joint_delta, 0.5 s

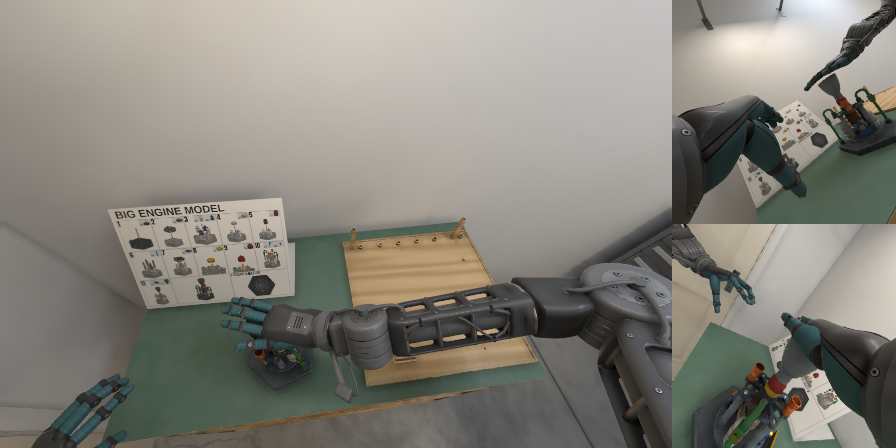R joints 78 37 -102 124 22 -26 56, 389 103 179, 17 43 -89, 32 83 46, 29, tips 56 104 74, 27 143 97, 4 153 102, -17 145 97. L joints 93 131 -137 126 12 40 38, 298 376 149, 64 -42 -65, -55 34 -76, 96, tips 15 12 123, 21 -106 124, 4 -106 125, -13 -107 122. Torso joints 503. Base. Camera 235 -9 721, 62 -8 -78, -12 -99 0

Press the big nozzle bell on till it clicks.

R457504504489464509496501t500500500i500500500r500500500 L500500499500500500500500 B500500500
